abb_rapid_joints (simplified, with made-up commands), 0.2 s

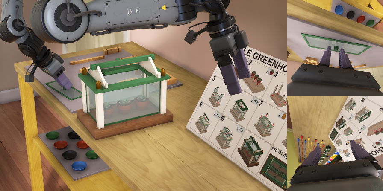R joints -13 20 -15 113 22 -81 34, 406 -304 262, 32 -22 -92, 56 83 0, 94. L joints -35 30 -62 72 57 -20 67, 6 303 33, 48 26 -83, -47 88 0, 28. Torso joints 727. Base. Camera -17 -1251 688, 18 89 -42, 98 -20 0
T_ROB_R: MoveAbsJ [-13.4,20.1,-15.4,113.3,22.3,-80.8,33.9], v10, fine, tool0;
T_ROB_R: g_MoveTo 94.0;
T_ROB_L: MoveAbsJ [-35.1,29.6,-62.2,72.0,56.8,-19.7,67.2], v10, fine, tool0;
T_ROB_L: g_MoveTo 28.5;
Set_torso [727.0];
Set_base [0.0,0.0,0.0];

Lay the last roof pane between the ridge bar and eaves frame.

T_ROB_L: MoveAbsJ [-35.0,29.4,-62.1,71.6,56.5,-19.6,67.4], v20, fine, tool0;
